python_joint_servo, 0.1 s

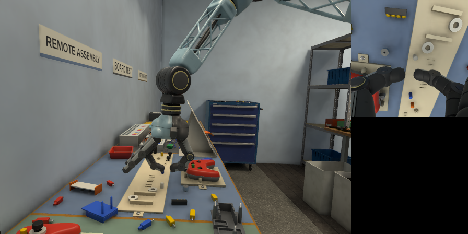R joints 59 58 37 106 -61 35 28, 616 -326 857, 4 -1 -100, 98 -19 4, 14, tips 0 -20 158, 30 122 160, 0 18 160, -30 122 160. Torso joints 615. Camera 775 347 1103, -26 -96 -11, -97 26 3
arm.servo_j([1.036, 1.020, 0.654, 1.858, -1.065, 0.610, 0.486])
arm.gripper.move(0.014)
arm.move_thumb(0.000, -0.020, 0.158)
arm.move_index(0.030, 0.122, 0.160)
arm.move_middle(0.000, 0.018, 0.160)
arm.move_ring(-0.030, 0.122, 0.160)
torso.move(0.615)

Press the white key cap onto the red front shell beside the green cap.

arm.servo_j([0.992, 1.041, 0.636, 1.828, -1.065, 0.598, 0.523])
arm.move_index(0.030, 0.125, 0.157)
arm.move_ring(-0.030, 0.124, 0.157)
